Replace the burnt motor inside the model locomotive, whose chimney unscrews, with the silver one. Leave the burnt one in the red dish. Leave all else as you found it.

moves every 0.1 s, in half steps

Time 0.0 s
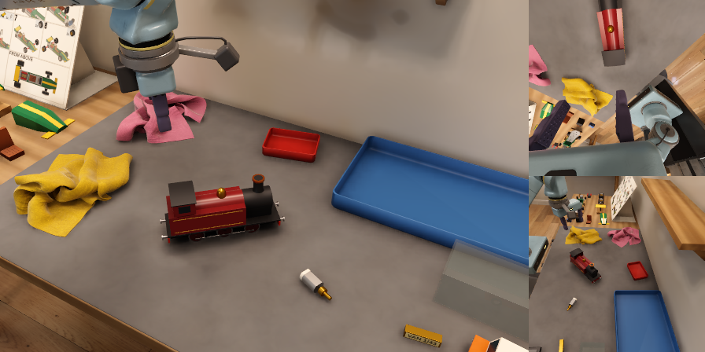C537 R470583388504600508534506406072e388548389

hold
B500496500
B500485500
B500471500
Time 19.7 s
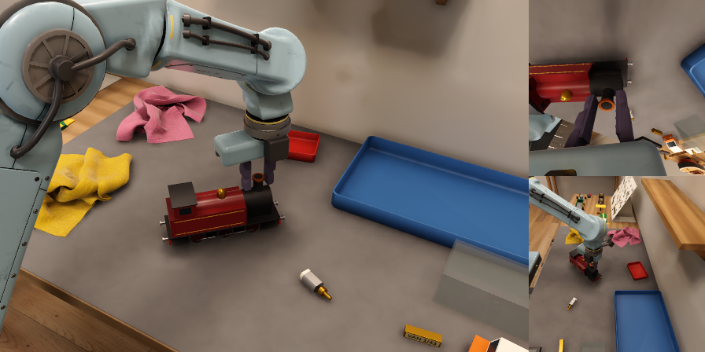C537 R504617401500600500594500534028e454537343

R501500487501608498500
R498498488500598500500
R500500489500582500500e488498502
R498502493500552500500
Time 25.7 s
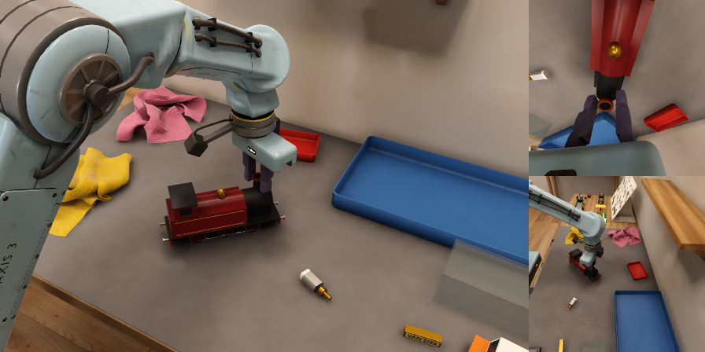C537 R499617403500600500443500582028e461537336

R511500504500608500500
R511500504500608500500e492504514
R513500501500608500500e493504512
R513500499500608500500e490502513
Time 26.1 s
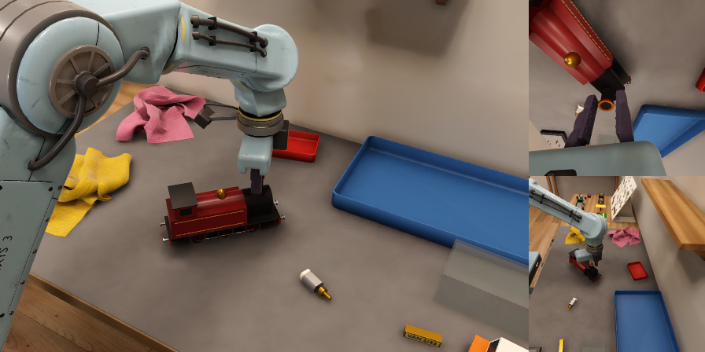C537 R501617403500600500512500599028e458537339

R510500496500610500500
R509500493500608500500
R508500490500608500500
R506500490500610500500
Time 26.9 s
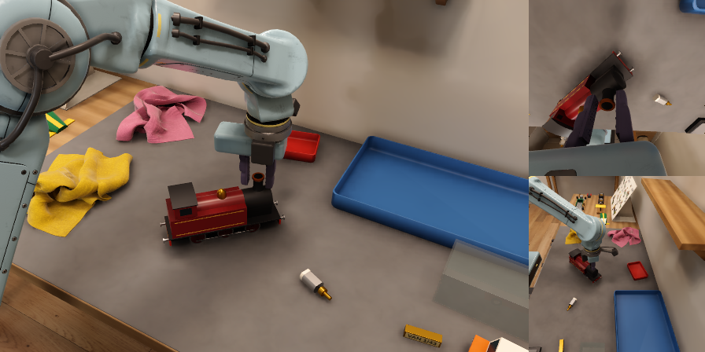C537 R504617399499600500596501472028e450537345

R497500492500564500500e491496501
R499500497498532499500
hold
hold
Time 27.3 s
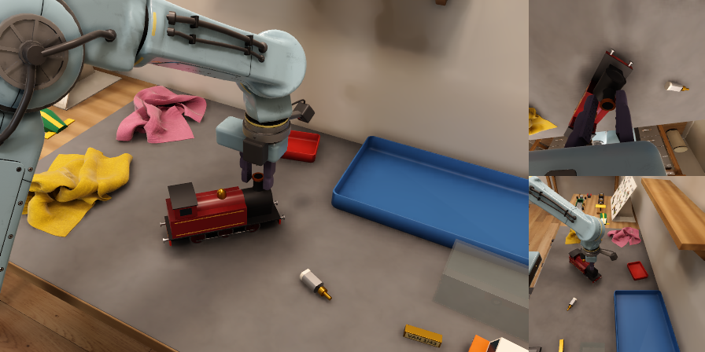C537 R504617399500600500588500452028e449536345

hold
R497500501500498500497
R495500502500500500472
hold
hold
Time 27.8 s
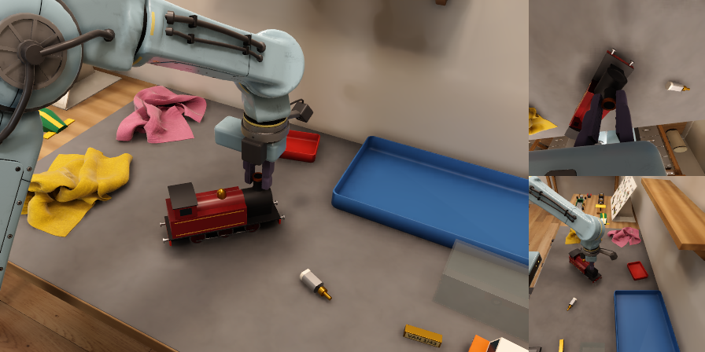C537 R503617399500600500588500453019e449536345

hold
R499500502500494500500
R501500503500470500500
R500500504500442500500
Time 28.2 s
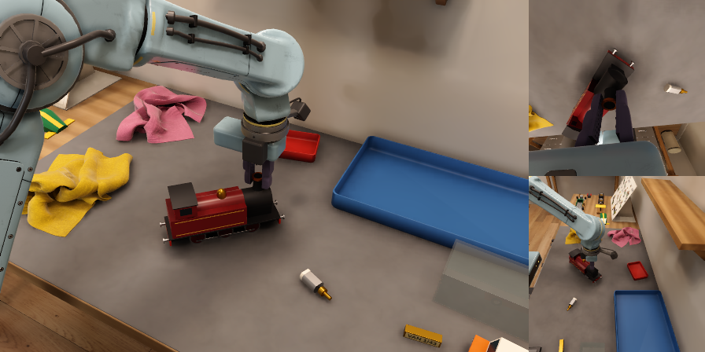C537 R503617400500600500592500461018e449536345

R500500506500418500500
R500500506500402500500
R499500508500392500500
R497500507500392500500
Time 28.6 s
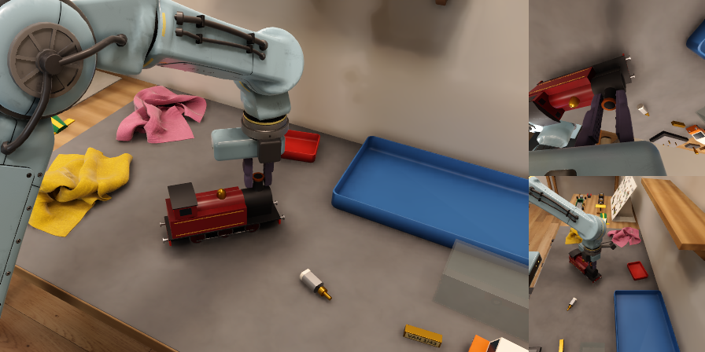C537 R503616401500600500595500530018e453536343

R495500507499392502500
R495500507499390502500e524502484
R493500506500392500500
R492500503500394500500
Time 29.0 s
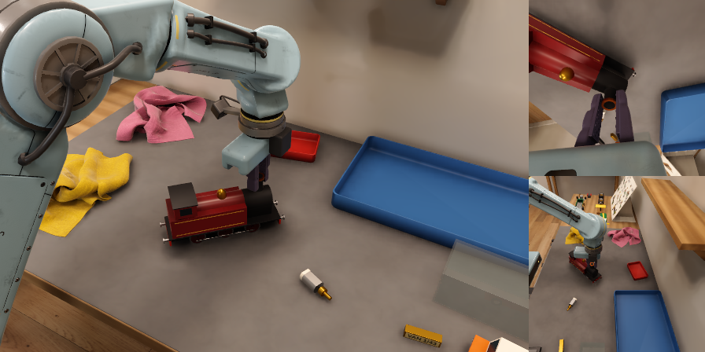C537 R502616402500600500552500586018e457537340

R493500502499392502500
R492500499499392502500
R493500497500394500500
R493500497500392500500
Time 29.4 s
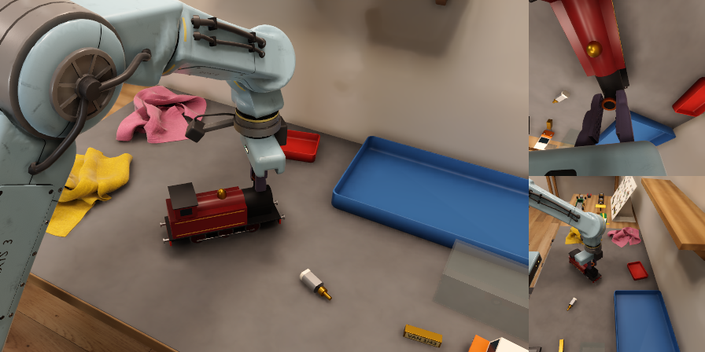C537 R500616402500600500463500593018e460537337

R493500495500394500500
R494500493500392500500e519502480
R495500491500392500500e521502478
R497500492500392500500
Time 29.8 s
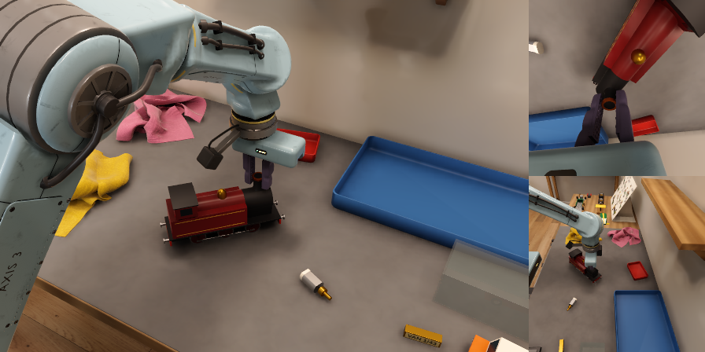C537 R499616401500600500407500537018e464537332

R499500491500394500500
R501500492499392502500
R501500492499392502500
R503500493500392500500
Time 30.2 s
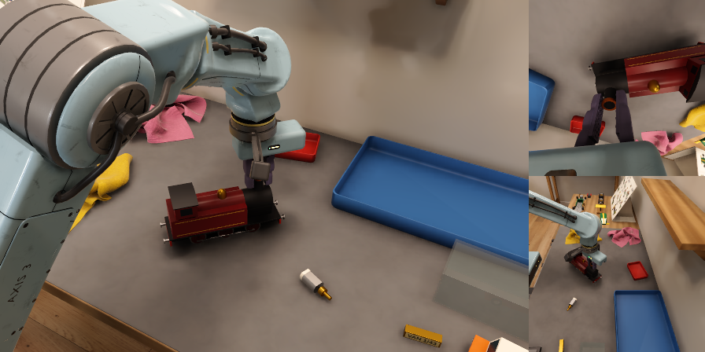C537 R499616399500600500409500458018e467537329

R505500493500398500500
R505500493499400502500e529512481
R507500494499398502500
R506502496500408500500
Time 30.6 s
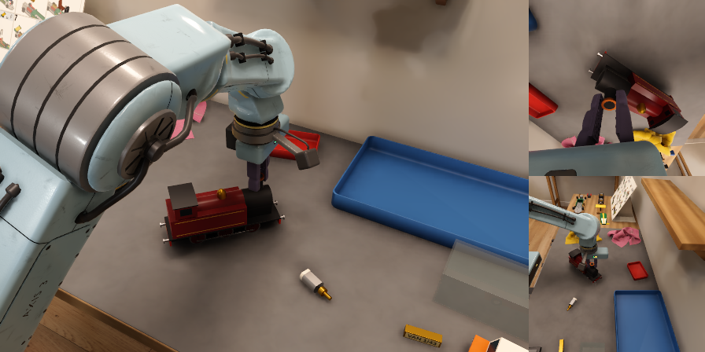C537 R500616398500600500465500406018e473539325

R505502498500422500510
R503502499499450502509
hold
R502500501500496500500
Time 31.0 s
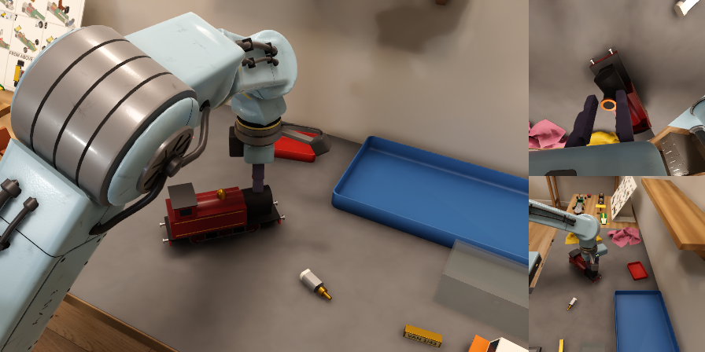C537 R501616397500600500503500400028e475541323

hold
R499500497500514500500
R496500494500534500500
R493500495500562500500
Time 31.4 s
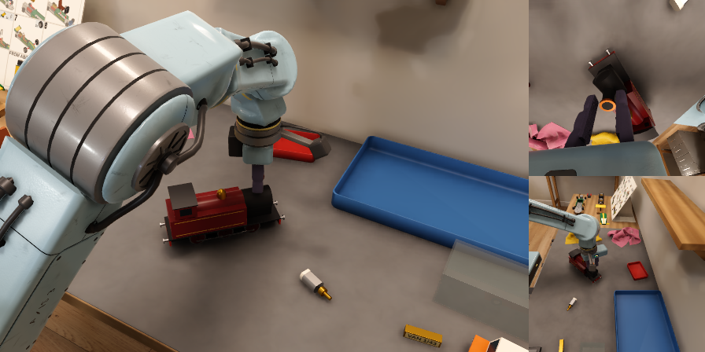C537 R501616397500600500491500400028e474540323

R489500500500588500500
R487500506500602500500
R490498509501604498500e479492515
R492498510499604497500
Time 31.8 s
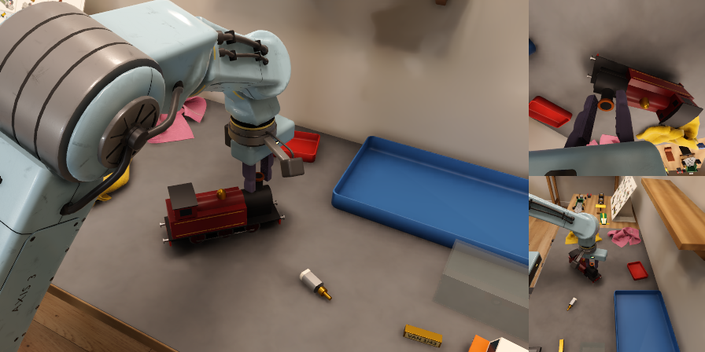C537 R498616398500600500428500431028e469537326

R494500510500604500500
R495500513500606500500
R500500511500606500500
R501500513500604500500
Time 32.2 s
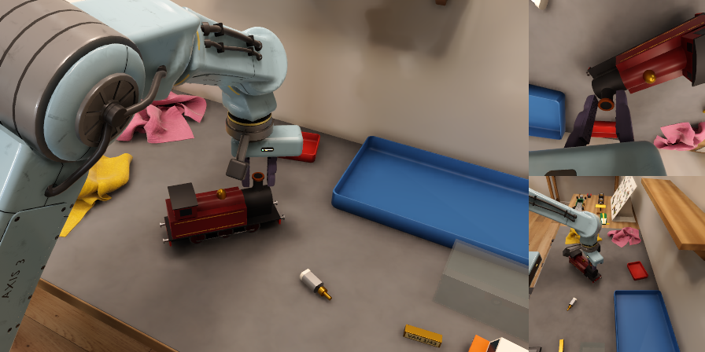C537 R497616400500600500400500503028e464536331

R504500512500606500500
R506500513500608500500
R509500510501610498500
R510500508498608499500e491504518
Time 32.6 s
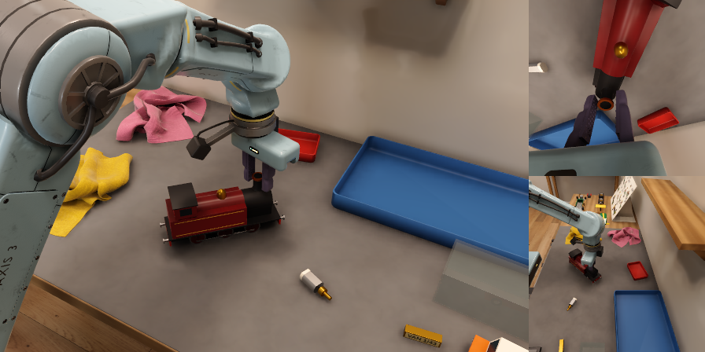C537 R499616403500600500434500575028e461537336

R510500506500610500500e493504517
R513502505500610500500e492502516
R513500501500610500500
R513500499500610500500
